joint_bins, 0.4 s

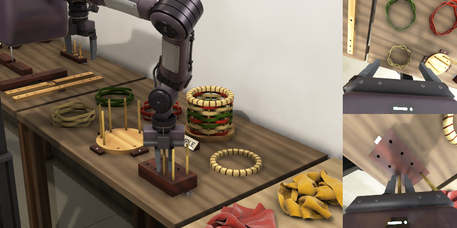R joints 69 70 -123 112 -41 -24 73, 284 -315 65, 0 0 -100, 77 -64 0, 22. L joints 100 67 -118 121 -71 -7 -23, 372 284 237, 0 0 -100, 26 -97 0, 110. Torso joints 900. Base. Camera -565 -1444 821, 56 73 -39, 79 -61 -1

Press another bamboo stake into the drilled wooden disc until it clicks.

128 128 128 127 128 128 128 0 128 128 128 128 128 128 128 255 128 128 128 128
